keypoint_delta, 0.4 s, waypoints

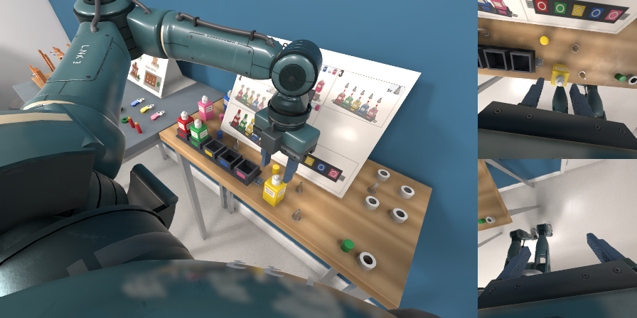R 415 191 -106, 0 100 0, 75 0 -67, 110. L 80 327 291, -1 100 -1, 66 0 -75, 51. Base. Camera 433, 0 72 70, 100 0 0

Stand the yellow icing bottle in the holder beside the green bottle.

R500500500 L504556495500500501501499502 B500500500
